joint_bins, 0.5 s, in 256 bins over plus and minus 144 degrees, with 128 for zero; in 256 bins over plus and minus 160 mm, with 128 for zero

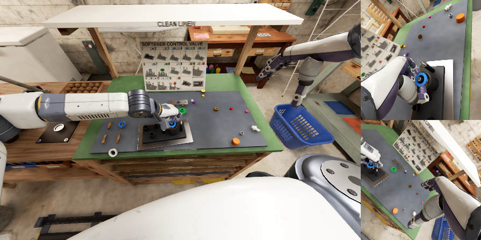R joints 73 111 -23 140 -69 86 -141, 290 -346 1195, 0 0 -100, 100 0 0, 96, tips 15 -12 123, 21 106 124, 4 106 125, -13 107 122, -28 104 102. L joints 92 21 -104 112 66 -45 36, 442 -83 935, 0 0 -100, -42 91 0, 19, tips 17 -23 106, 17 -70 108, 6 -44 64, -10 -42 58, -22 -42 52. Torso joints 693. Base. Head -18 53. Camera 121 -23 1397, 58 -19 -79, -31 -95 0

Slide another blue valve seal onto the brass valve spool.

128 128 128 128 128 128 128 255 128 128 128 128 128 128 128 128 128 128 128 128 128 128 128 128 128 128 128 128 128 128 45 128 129 129 127 125 129 128 128 128 128 128 128 128 128 128 128 128 128 128 128 128
